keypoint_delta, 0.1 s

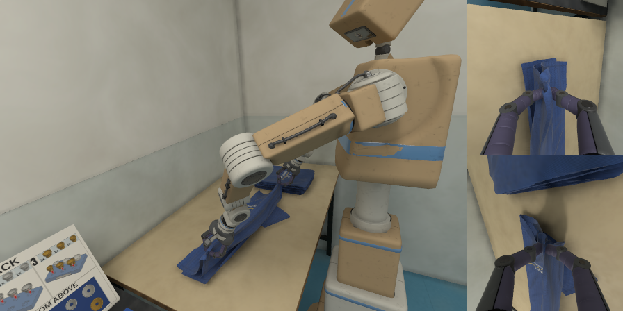R 210 574 1194, -46 85 26, 69 53 -49, 0, tips 0 -10 144, 0 5 142. L -134 577 694, -47 84 26, -69 -53 48, 2, tips 0 13 145, 0 -6 143. Base. Camera 692, -3 31 95, 100 9 0

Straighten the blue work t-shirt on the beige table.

R520518489497498501496499501t500519490i500478487 L519516489502501499495496503t500480489i500525485
